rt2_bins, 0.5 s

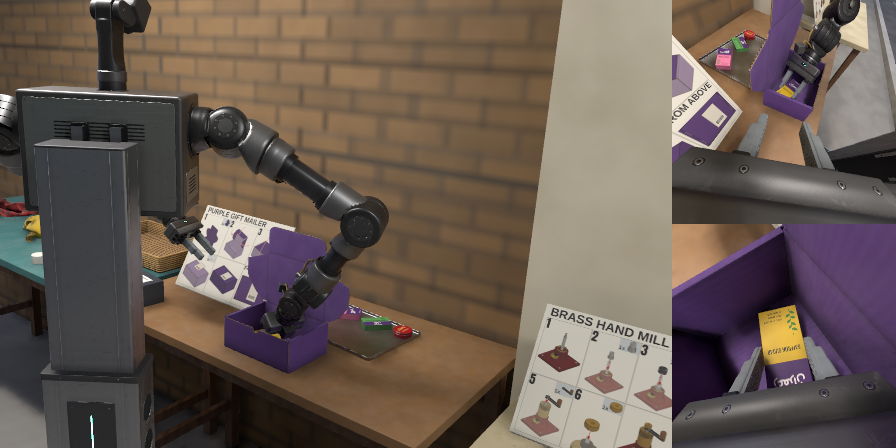R 224 -359 22, 53 34 -77, 54 -84 0, 54. L 343 -148 226, -33 -72 -61, -91 41 0, 45. Base. Camera -1390 -499 787, 97 -1 -25, 0 -100 5

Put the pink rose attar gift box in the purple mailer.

0 128 128 140 128 128 128 97 128 128 128 128 128 128 150 128 128 128
